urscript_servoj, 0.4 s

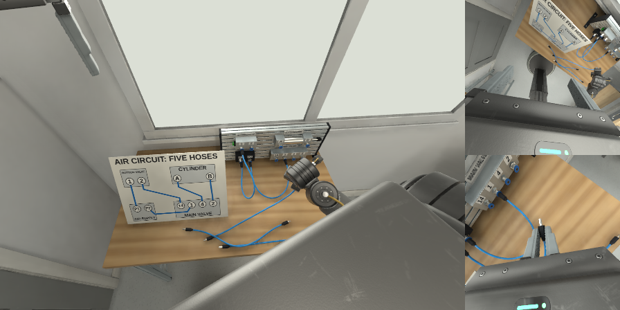R joints -16 32 -6 123 12 -97 -112, 351 -459 136, 20 -42 -89, -89 -46 1, 12. L joints 162 1 -139 95 -34 68 -172, 450 81 678, 0 0 -100, 0 -100 0, 110. Torso joints 918. Base. Head -27 51. Camera 118 -35 808, 56 -29 -78, -46 -89 0
servoj([-0.2722, 0.5629, -0.1071, 2.1506, 0.2022, -1.6980, -1.9490]) # right
rq_move(227) # right
servoj([2.8355, 0.0109, -2.4285, 1.6619, -0.5890, 1.1930, -3.0090]) # left
rq_move(0) # left
set_torso([0.918])
set_base([0.000, 0.000, 0.0000])
set_head([-0.4724, 0.8903])

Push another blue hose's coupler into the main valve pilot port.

servoj([-0.1802, 0.3510, 0.1145, 2.0497, 0.1598, -1.5463, -2.4967]) # right
rq_move(255) # right
servoj([2.8347, 0.0110, -2.4297, 1.6611, -0.5888, 1.1930, -3.0101]) # left
set_head([-0.4713, 0.8880])
